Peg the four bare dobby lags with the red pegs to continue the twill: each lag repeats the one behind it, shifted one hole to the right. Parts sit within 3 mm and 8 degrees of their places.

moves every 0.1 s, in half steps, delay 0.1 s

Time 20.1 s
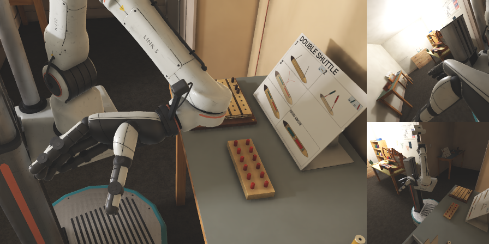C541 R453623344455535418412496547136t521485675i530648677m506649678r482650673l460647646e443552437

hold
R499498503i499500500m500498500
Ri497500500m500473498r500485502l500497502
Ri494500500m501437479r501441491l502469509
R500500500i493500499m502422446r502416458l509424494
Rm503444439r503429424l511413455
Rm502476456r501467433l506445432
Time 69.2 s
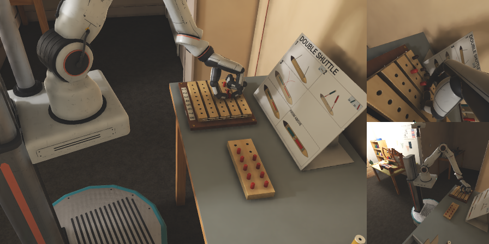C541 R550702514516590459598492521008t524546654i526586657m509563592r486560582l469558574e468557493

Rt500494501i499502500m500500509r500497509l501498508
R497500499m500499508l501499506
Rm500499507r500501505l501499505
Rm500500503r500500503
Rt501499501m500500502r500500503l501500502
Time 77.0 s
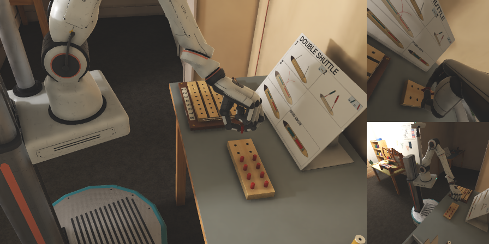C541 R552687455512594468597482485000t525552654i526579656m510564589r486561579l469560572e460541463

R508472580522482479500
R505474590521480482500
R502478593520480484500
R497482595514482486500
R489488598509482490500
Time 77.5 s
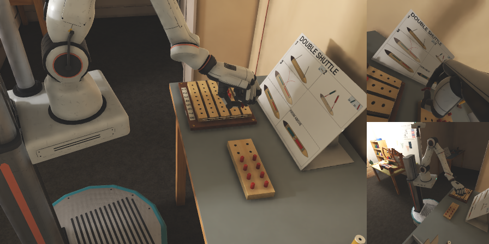C541 R554681479531594488595468497000t525552654i526579656m510564589r486561579l469560572e456540466

R481496599501484497500
R474504597492486503500
R465510592484488510500
R460518583476492515500
R456524578473494519500
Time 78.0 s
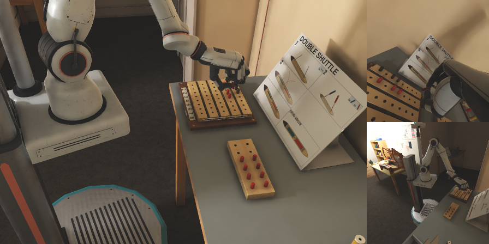C541 R547681505531594485595470510000t525552654i526579656m510564589r486561579l469560572e454542477

R455528574471494519500
R457534569473494519500
R460540564475494518500
R469544548480496514500
R481540524490498508500
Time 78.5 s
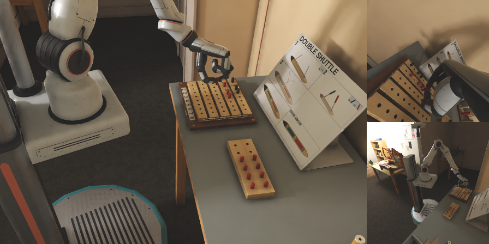C541 R535691523518591462597489520000t525552654i526579656m510564589r486561579l469560572e455549494

R493528505497498503500
hold
R499500498
hold
hold
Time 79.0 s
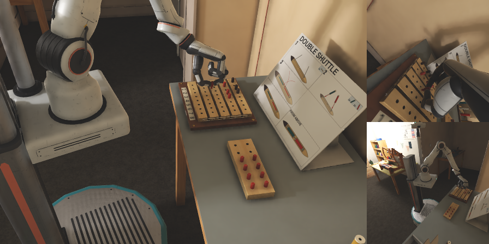C541 R533696525516590459597492521000t525552654i526579656m510564589r486561579l469560572e457552497

R510502505
R519508510
R518510504
R511508496
R507506491
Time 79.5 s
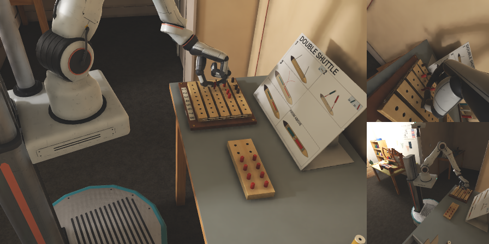C541 R537698526516590459597492521000t525552654i526579656m510564589r486561579l469560572e459554498

R505504492
R502504495
R499504498
R497502499
hold
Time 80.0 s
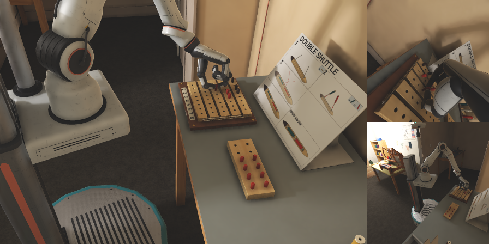C541 R538700525516590459597492521000t525552654i526579656m510564589r486561579l469560572e461555498

hold
R499510496
R499518496
R499514498
hold
